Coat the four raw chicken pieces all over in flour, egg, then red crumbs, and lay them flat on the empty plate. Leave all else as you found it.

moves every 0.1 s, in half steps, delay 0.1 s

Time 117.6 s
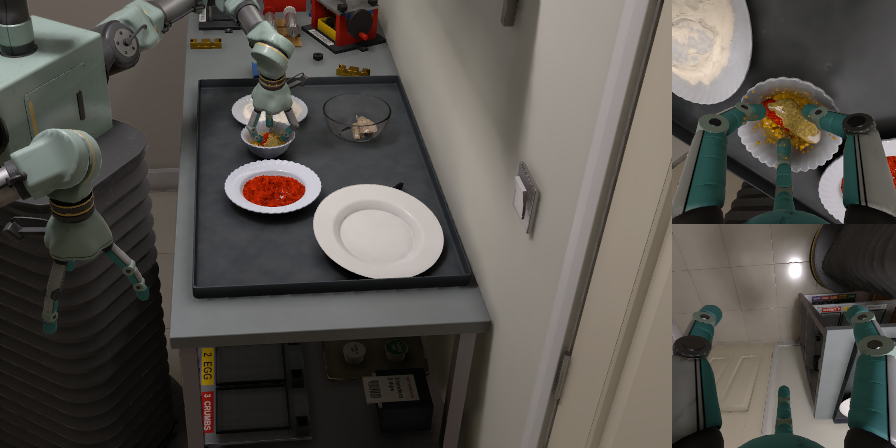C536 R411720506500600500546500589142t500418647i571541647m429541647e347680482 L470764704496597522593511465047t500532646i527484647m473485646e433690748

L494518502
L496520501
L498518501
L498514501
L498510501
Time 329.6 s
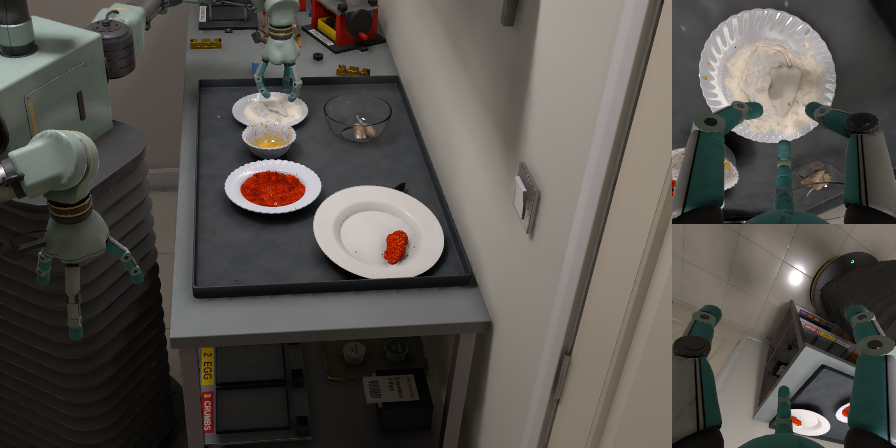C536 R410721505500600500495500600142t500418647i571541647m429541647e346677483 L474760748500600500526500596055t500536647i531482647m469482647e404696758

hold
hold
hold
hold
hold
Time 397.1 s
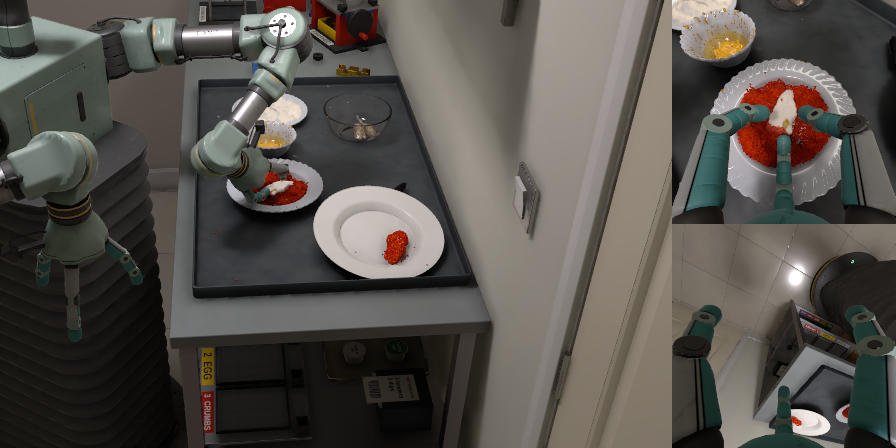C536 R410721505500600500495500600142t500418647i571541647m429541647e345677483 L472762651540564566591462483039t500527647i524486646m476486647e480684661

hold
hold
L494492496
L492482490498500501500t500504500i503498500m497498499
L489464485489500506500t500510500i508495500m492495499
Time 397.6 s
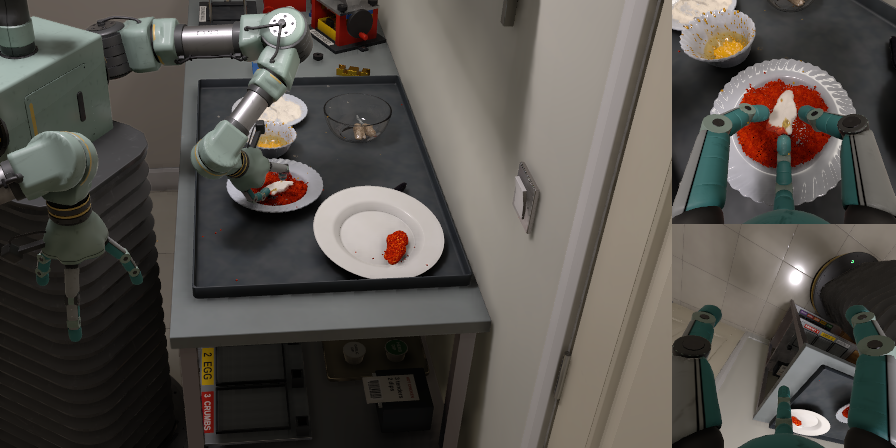C536 R410721505500600500495500600142t500418647i571541647m429541647e345677483 L472762651539564566591462483039t500527647i524486646m476486647e480683661

L489452487475500515500
L495462497451500529500
L501480510428500543500
L507502521412500553500
L510512524408500554500
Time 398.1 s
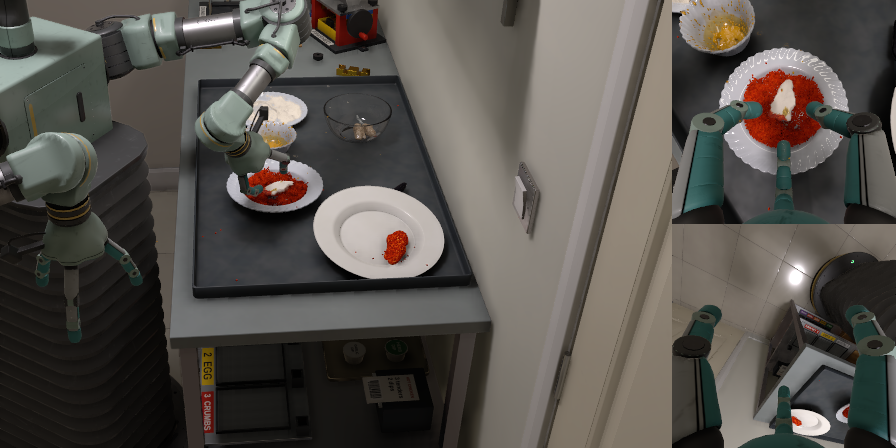C536 R410721505500600501495499600142t500418647i571541647m429541647e345677483 L470756648529582550595471490057t500537647i532482646m468481646e479680678

L511512520420500546500
L509508514439500533500
L504502507462500519500
hold
hold
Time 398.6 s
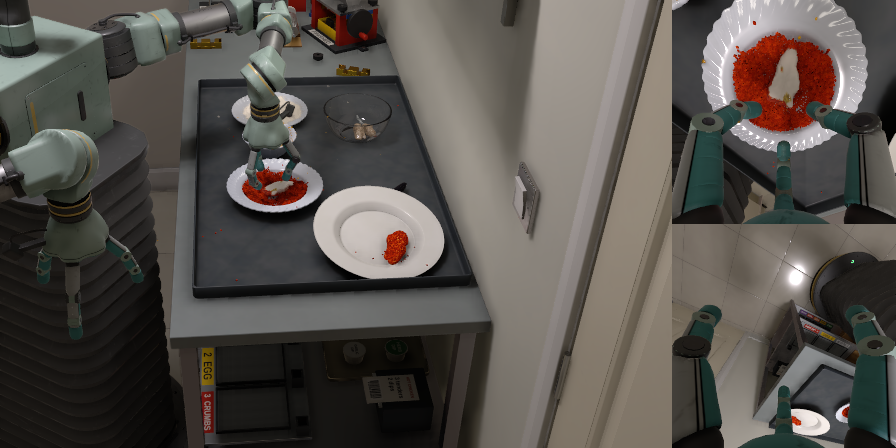C536 R410720506500600500495500600142t500418647i571541647m429541647e345677483 L471759651501600503600499498058t500537647i532482646m468481646e466691718

hold
hold
L499498503
hold
hold
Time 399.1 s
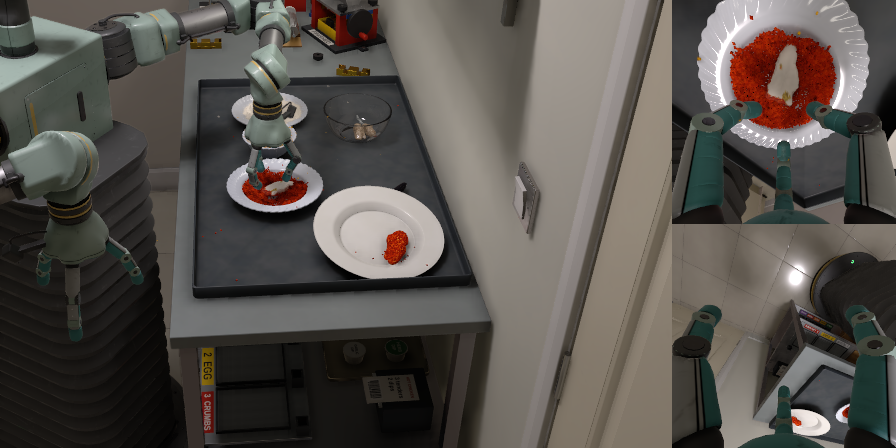C536 R410721505500600500495500600142t500418647i571541647m429541647e345677483 L471759650500600500600500498058t500537647i532482646m468481646e464692720

hold
hold
hold
hold
hold
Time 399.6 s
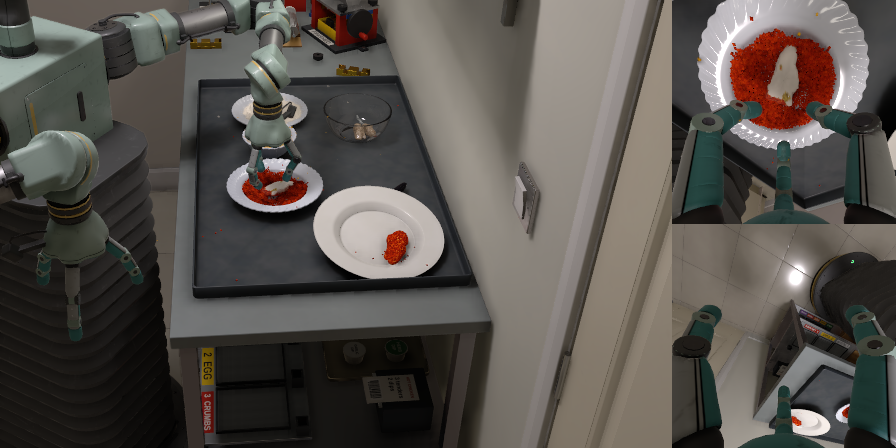C536 R410721505500600500495500600142t500418647i571541647m429541647e345677483 L471759650500600500600500498058t500537647i532482646m468481646e464692720

hold
hold
hold
L503504509492506507500t500495500i496502500m503502500
L511512521482514515500
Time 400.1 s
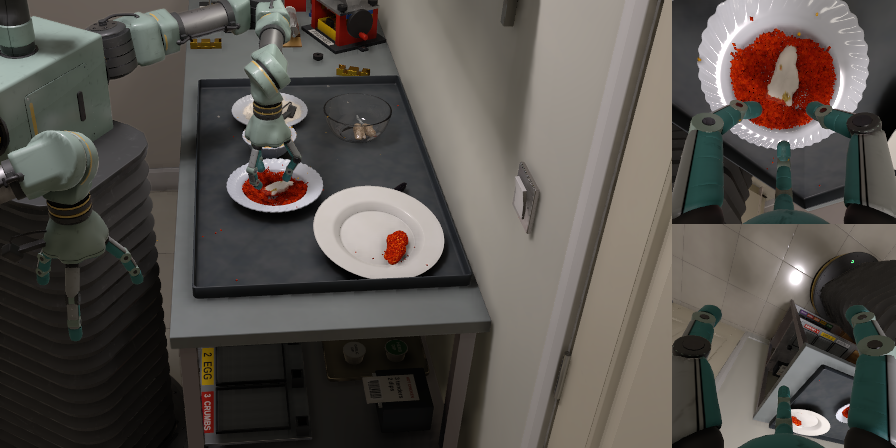C536 R410721505500600500495500600142t500418647i571541647m429541647e345677483 L471759650500600500600500498058t500537647i532482646m468481646e464692720

L522522539465526527500t500499500i499500500m500501500
L527532550455534534500t500497499i496503499m505503499
L526540546459530529500t500499500i499501500m502501500
L520544533470522518500t500497500i497502500m503501500
L510540516484512508500t500497500i497502500m502501500
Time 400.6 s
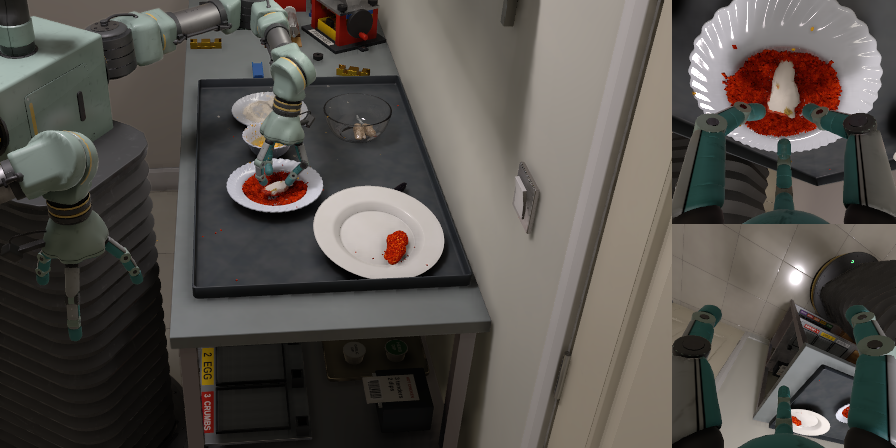C536 R410721505500600500495500600142t500418647i571541647m429541647e345677483 L474764656481596481597515481048t500532646i528484646m472484646e456697731

L502530506i498501501m502501501
L499518503t500490501i491505501m509505501
L499508503498500501500t500489500i490505500m509506500
L501502504492500507500t500488500i489506500m511506500
L504500505485500513500t500491499i491505499m508505499
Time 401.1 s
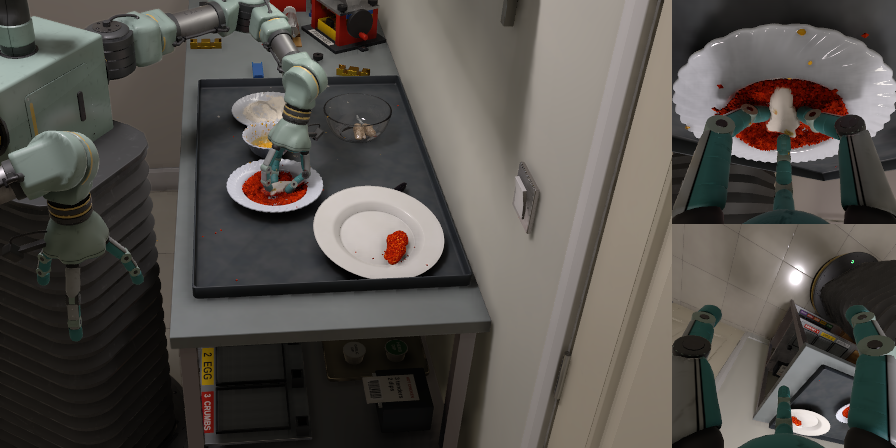C536 R410721505500600500495500600142t500418647i571541647m429541647e345677483 L476770658477594475595517474032t500523647i521487647m479488647e454699732

L504500507479500520500t500495498i494505497m505503498
L504500507476500523500t500494497i493506496m506503497
L504498507474500523500t500494498
L504498507474500523500
L504500507476500523500
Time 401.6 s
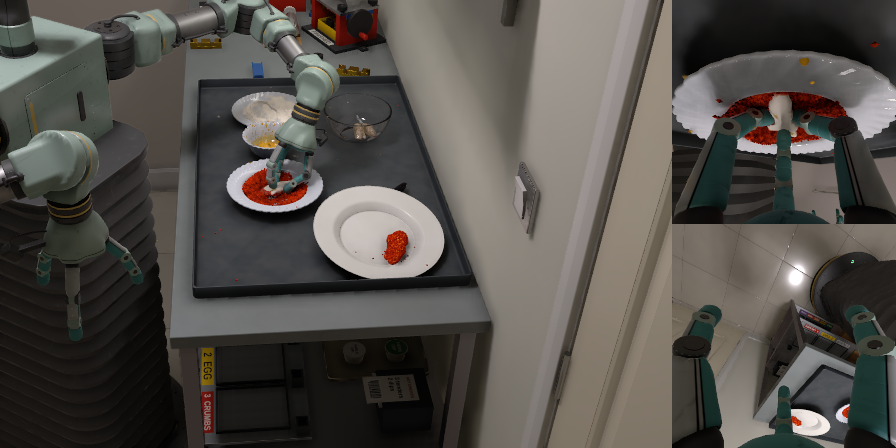C536 R410721505500600500495500600142t500418647i571541647m429541647e345677483 L477770659465586463592525471019t500518646i516489647m487492645e453700733

L504500507476500523500
L504500505479500520500
L504498505482498516500
L501498504489498510500
hold
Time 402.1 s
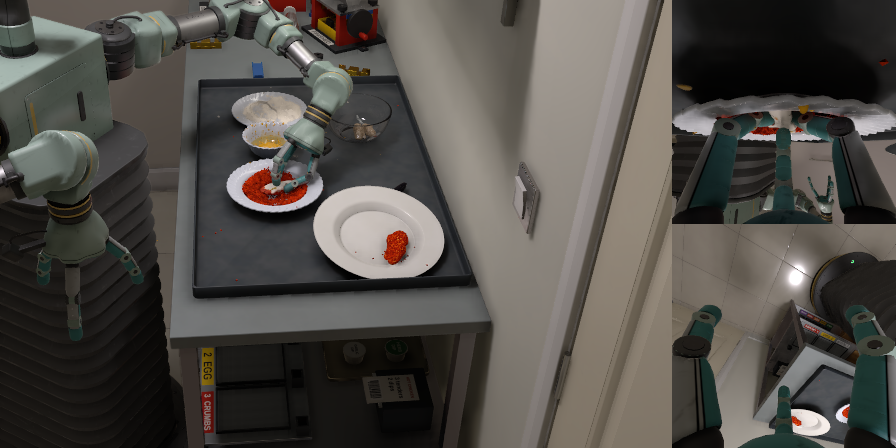C536 R410721505500600500495500600142t500418647i571541647m429541647e345677483 L478770660453573451588534467017t500517647i515488647m489493645e454703732

hold
hold
hold
Li496505498
L499496503503500497500
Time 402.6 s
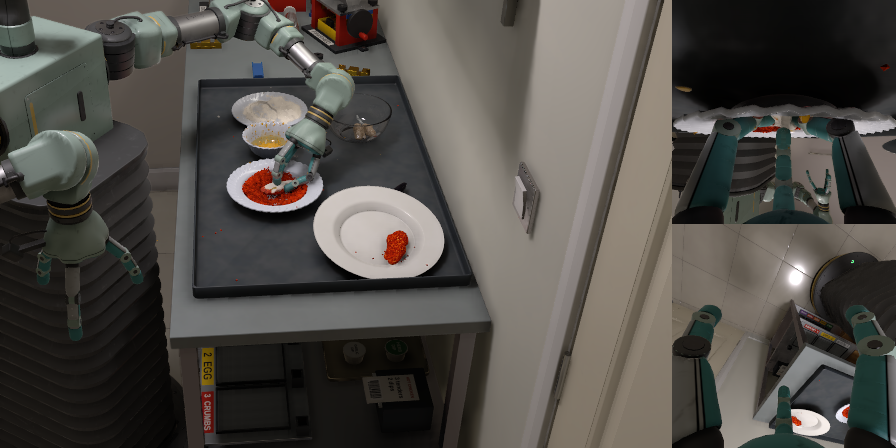C536 R410721505500600500495500600142t500418647i571541647m429541647e345677483 L478770660452571449587535466016t500517647i515489646m489493644e454703732

L500490506511496490500
L500482513525490481500
L501472521542484467500
L501466523555480456500
L502464525565478449500
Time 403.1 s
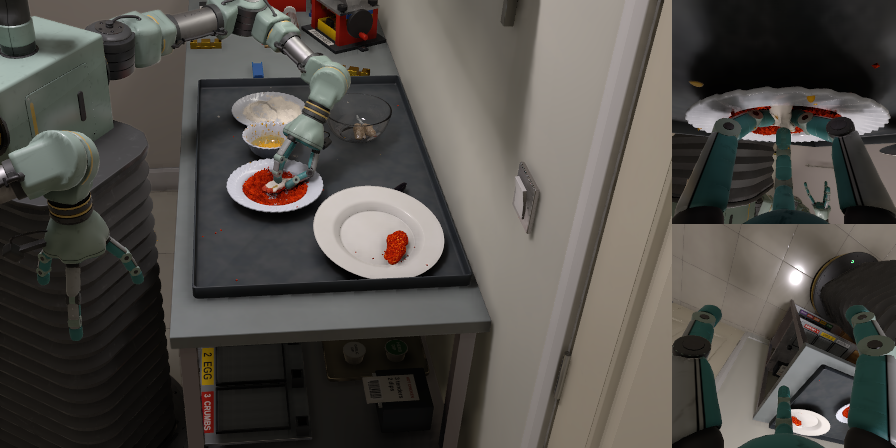C536 R411721505500600500495500600142t500418647i571541647m429541647e345677483 L478769662460580456591531474016t500517647i515489647m489493644e452701734

Re504500501 L501470516573478446500e515470487
L501480508580482444500
L499490498586486442500
L499496492590490440500
L498500488592492440500
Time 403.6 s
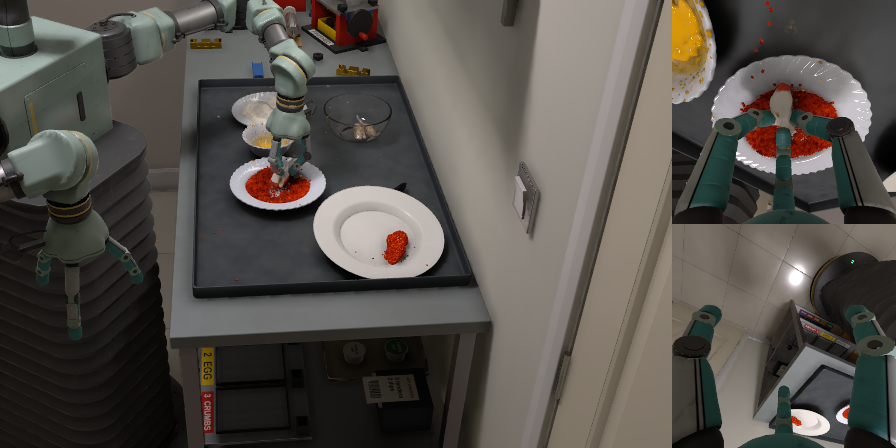C536 R410721505500600500495500600142t500418647i571541647m429541647e345677483 L479765667497600500600503495016t500516647i515489647m489493644e455695731

L496502487592494440500
L492506482587494444500e608464263
L488510477576496451500e582470249
L487512473556498464500i496505498e551480289
L483516468527498480500e526496356
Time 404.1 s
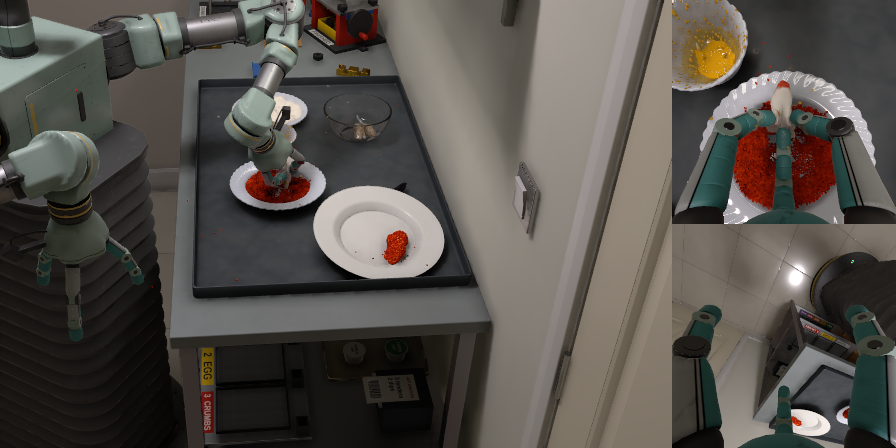C536 R410721505500600500495500600142t500418647i571541647m429541647e345677483 L479766665531576557595469491015t500516647i515489647m489493644e477689692

L482516470503498497500e509510438
L484514478487500506500
L489504485484500510500t500498499i496503498m499500501
L490490491t500503499i501500499m494497502
L493484492t500508500i506497500m488494503
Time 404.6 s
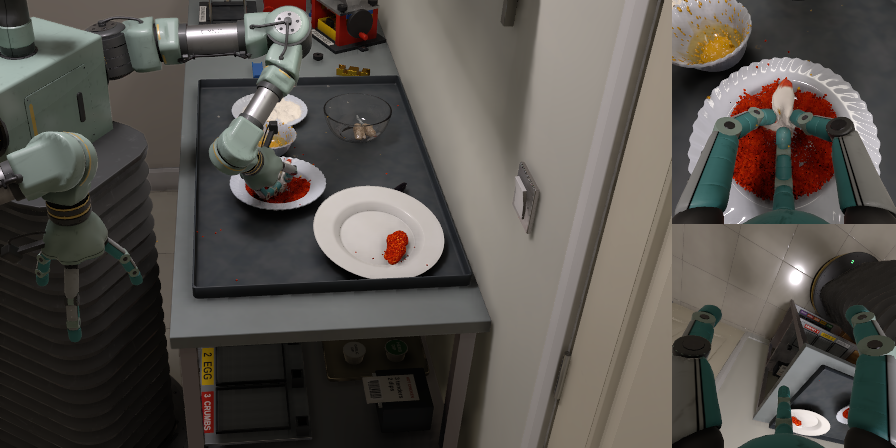C536 R410721505500600500495500600142t500418647i571541647m429541647e345677483 L476769660535570563593464489015t500517647i516491647m490494644e480689677

Lt500509500i507496500m487493503
L497492497t500507500i506497500m489494502
Li503498500m491495501
Lt500501500m492496501
L499498503
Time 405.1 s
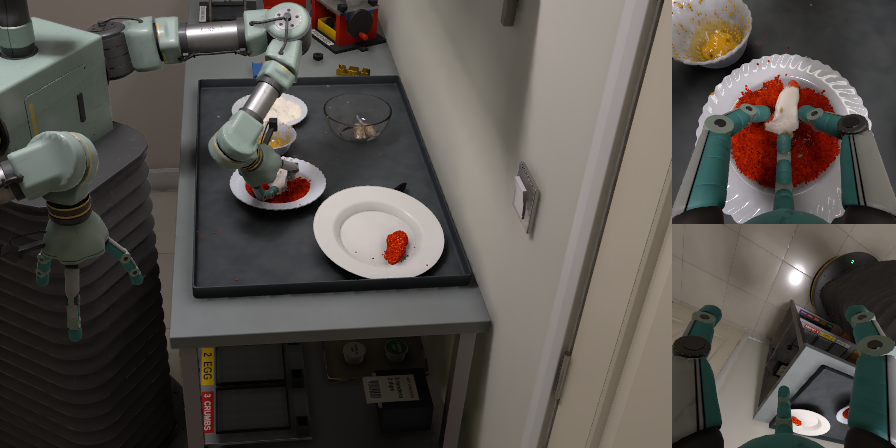C536 R410721505500600500495500600142t500418647i571541647m429541647e345677483 L476767658534572561593465489037t500527647i524486647m479488646e480688677

Lt500499500m494497501
hold
hold
L497496499m495497502
L494490494t500501500m494496502
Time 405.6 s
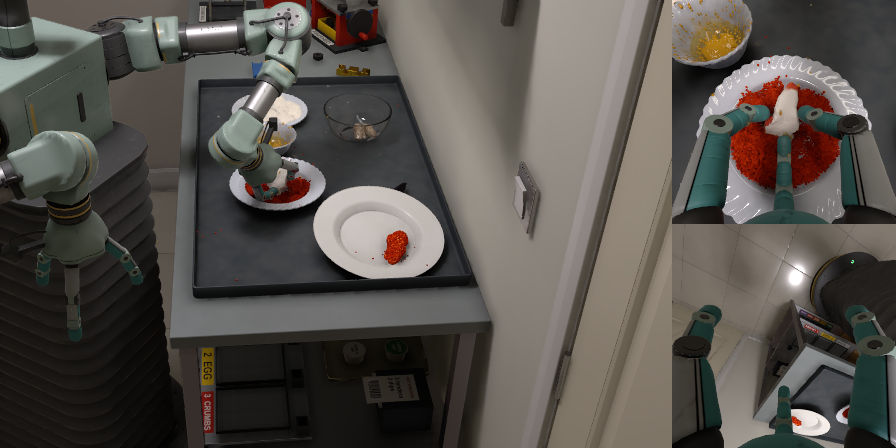C536 R410721505500600500495500600142t500418647i571541647m429541647e345677483 L476767659534572561593465489038t500527647i524486647m476487646e480688678

L489474487494500502500t500510500i508496500m486492501
L487456481485500507500i508495500m484491501
L488450483466500518500m486492500
L492458490443500532500m493496500
L496472501425500542500m503502500
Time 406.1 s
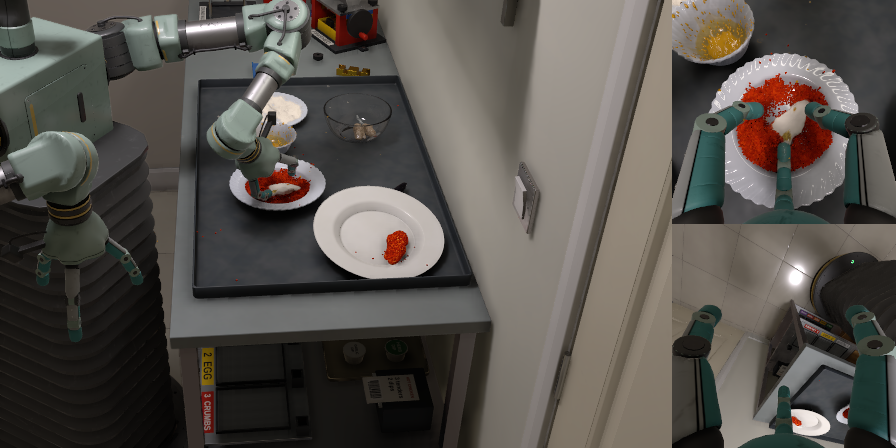C536 R410721505500600500495500600142t500418647i571541647m429541647e345677483 L474762655531577556594468492060t500536647i531482647m462478647e479684681

L500486506414500546500m507504500
L503492508421500541500
L504496505437500532500
L503496503458500520500
hold
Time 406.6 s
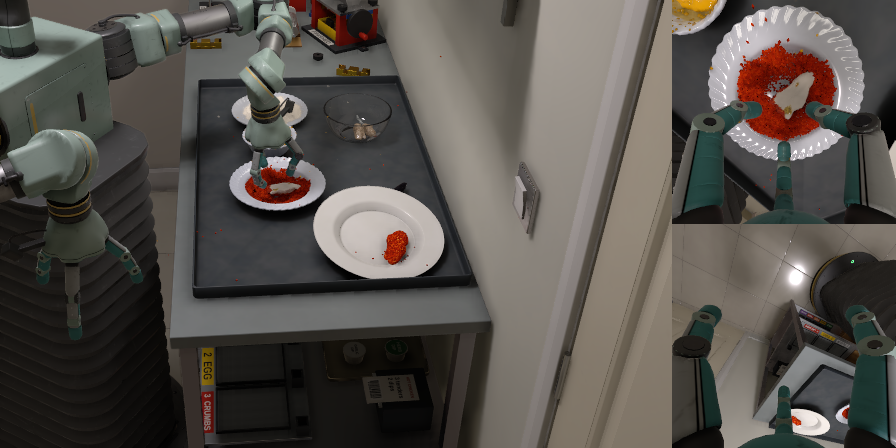C536 R410720506500600500495500600142t500418647i571541647m429541647e345677483 L473759654505599509600495501058t500537647i532481647m467481647e466692718

hold
L497498499
hold
hold
hold
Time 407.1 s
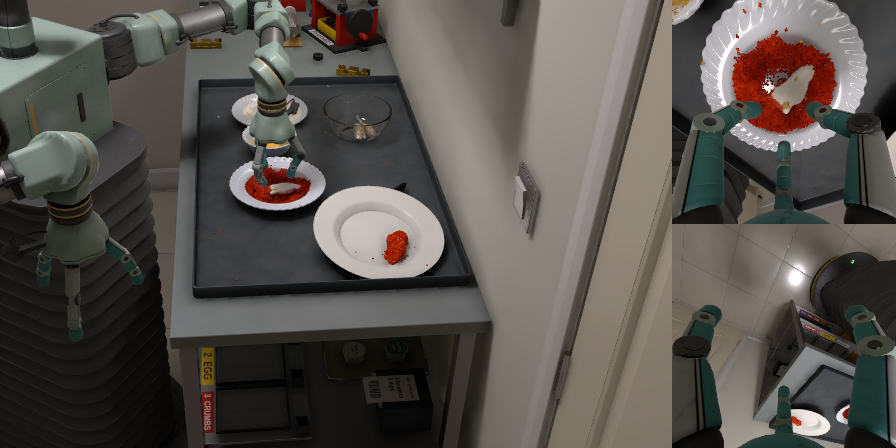C536 R410721505500600500495500600142t500418647i571541647m429541647e345677483 L473759654500600500600500501058t500537647i532481647m467481647e462694723

hold
hold
hold
hold
hold
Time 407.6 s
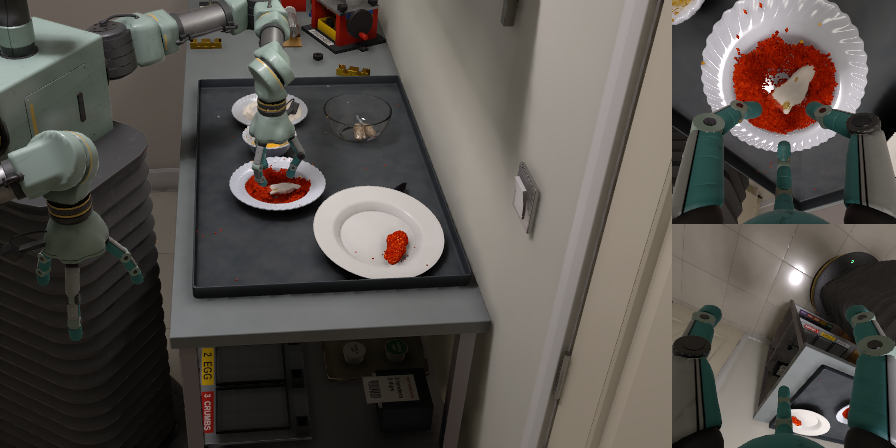C536 R410721505500600500495500600142t500418647i571541647m429541647e345677483 L473759654500600500600500501058t500537647i532481647m467481647e462694723

hold
hold
hold
hold
hold
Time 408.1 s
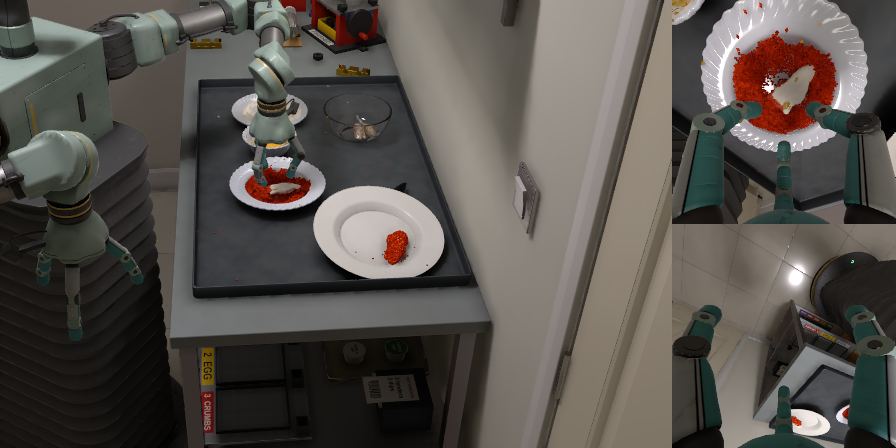C536 R410721505500600500495500600142t500418647i571541647m429541647e345677483 L473759654500600500600500501058t500537647i532481647m467481647e462694723

hold
L501502504496512506500t500499499i498501499m502501499
L507506508491528511500t500496499i495503499m506503499
L513512515482556521500t500497500i497502500m503502500
L522518520474578530500i498502500m502501500
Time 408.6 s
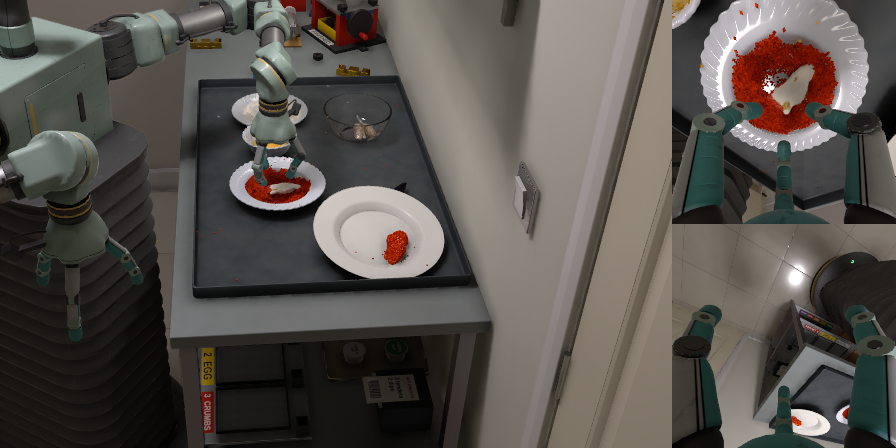C536 R410721505500600500495500600142t500418647i571541647m429541647e345677483 L473760654498600498600502496054t500535646i530482646m469482646e461694724

L527522523469590534500t500497500i496502499m504502499
L527524523469590534500t500499500i498501500m502501500
L520530516475572525500t500497499i496502499m505503499e515508480
L512536511482548516500t500500501i502499501m499499501e517508482
L504536505492526507500
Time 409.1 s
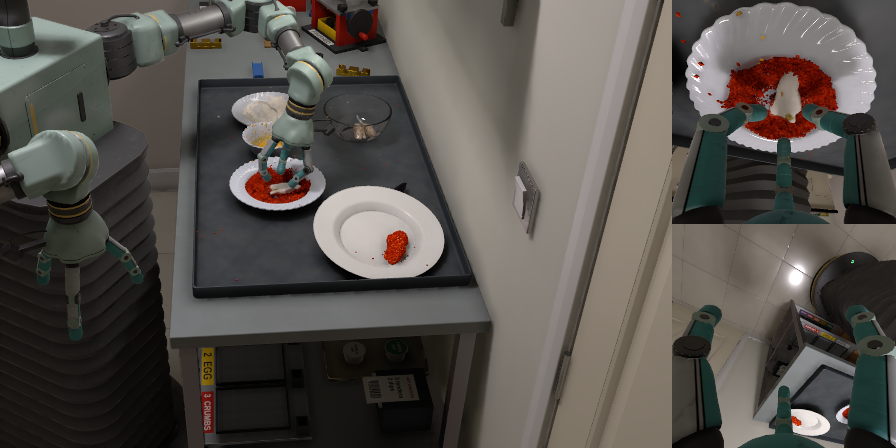C536 R410721505500600500495500600142t500418647i571541647m429541647e345677483 L478765658472595489581517443045t500532646i526485646m473485646e460696725

L499530504497512503500t500498501i498501501m502501501
L498518501t500488500i490506500m510506500
L501510502t500487500m511507500
L503504501497500509500t500487500i489506500m511507500
L505500503494500519500t500493499i494504499m506503499
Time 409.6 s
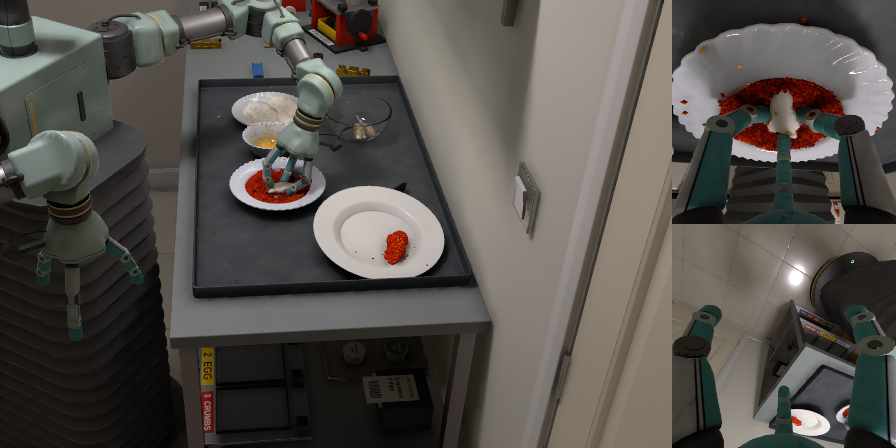C536 R410721505500600500495500600142t500418647i571541647m429541647e345677483 L478770658467594489573517434030t500523647i521488647m480488647e462698724

L508498504490500527500t500494497i493505497m507504497
L508498504489500529500t500493497i493505497m507504497
L508500504487500532500
L508500504487500532500
L506500504487500532500
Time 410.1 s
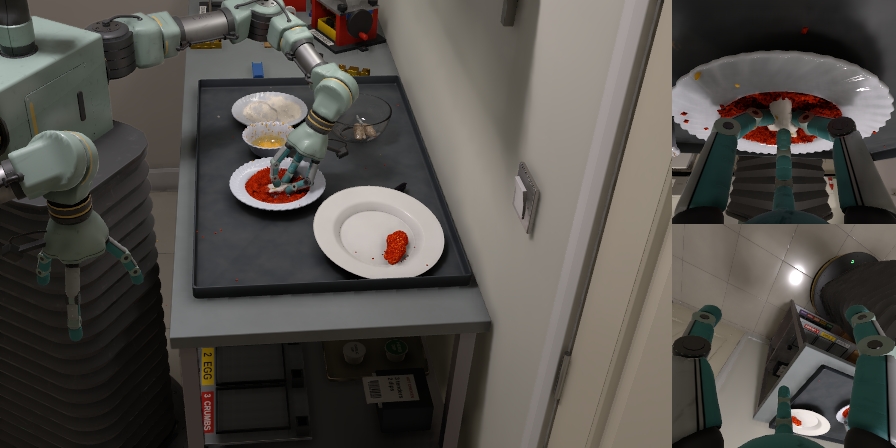C536 R410721505500600500495500600142t500418647i571541647m429541647e345677483 L480770659453586483569525432018t500517647i516489647m487492646e464699721

L505500503489500531500
L505500503491500528500
L505498503493500523500
L503498503494500515500
Li496505498
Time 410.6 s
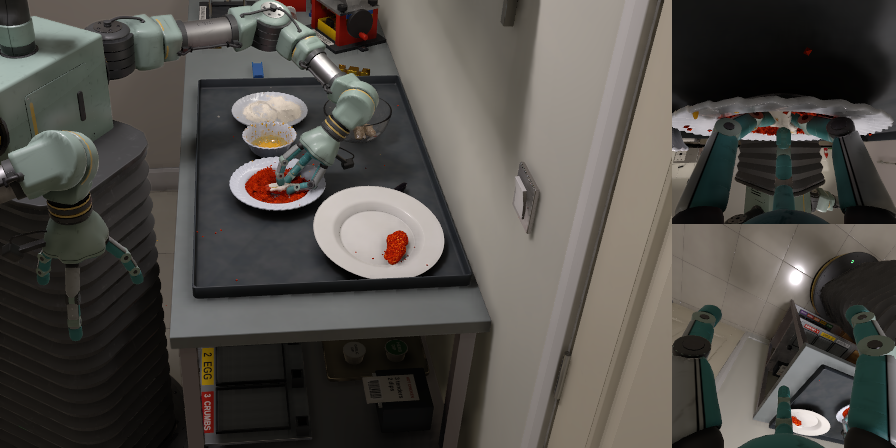C536 R410721505500600500495500600142t500418647i571541647m429541647e345677483 L481770659436573478563534430016t500516646i515489647m489493646e468702715

hold
hold
hold
hold
L497492499
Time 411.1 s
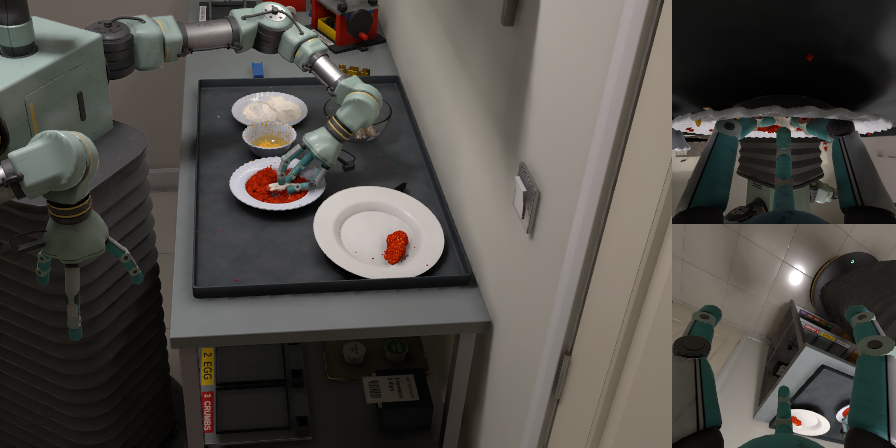C536 R410721505500600500495500600142t500418647i571541647m429541647e345677483 L481770660433571477562535430015t500516646i515489647m489493645e468702714

L498482501502498499500
L496464501508496491500
L496452506517492482500
L492450509536484463500
L491460511554474446500
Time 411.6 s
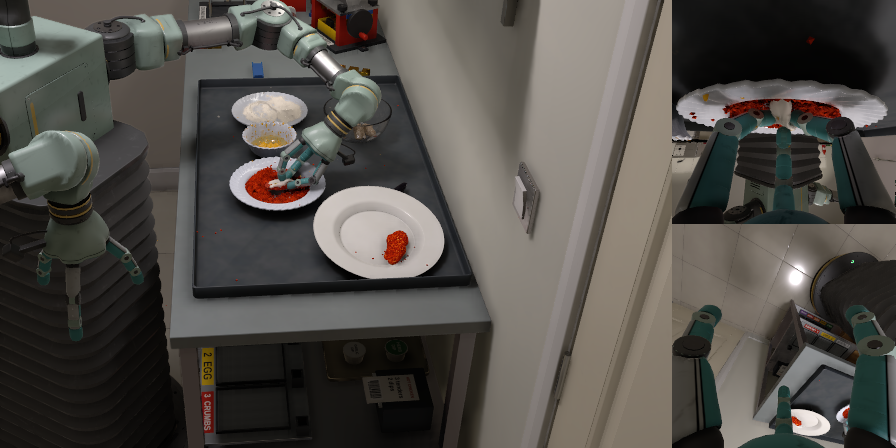C536 R411721505500600500495500600142t500418647i571541647m429541647e345677483 L481767660436574478564535432015t500516646i515489647m489494645e467700716

L489472512566468433500
L490484514572464425500
L490492514573464423500
L491496511574464420500e533462447
L491498511574464420500
